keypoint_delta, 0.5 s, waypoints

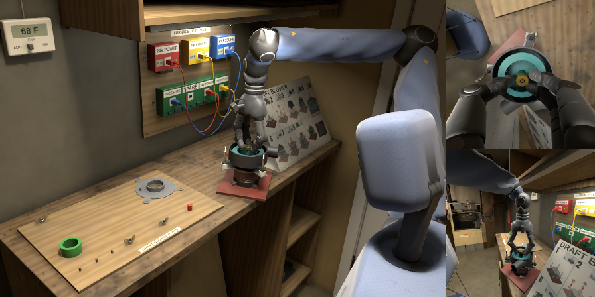R 107 507 1124, 0 100 -1, -52 0 86, 26, tips 0 -25 176, 15 25 178, -15 23 178. Base. Camera 654, 2 42 91, 100 -4 0

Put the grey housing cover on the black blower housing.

R498470497520500470482500531t500479500i500520500m500521500 B500500500
